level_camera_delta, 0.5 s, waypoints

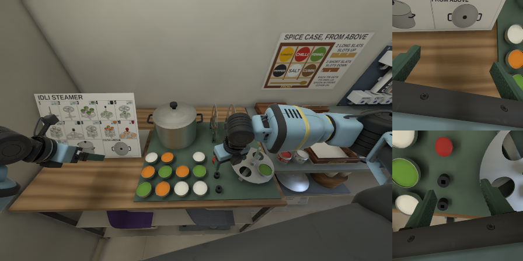R 117 479 295, -2 100 8, 94 -1 34, 70. L -390 410 291, 12 86 49, 97 0 -23, 110. Base. Head -12 45. Camera 572, 0 71 71, 100 0 0

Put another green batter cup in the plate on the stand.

R397523503490479498500 L500500500500500500500 B500500500
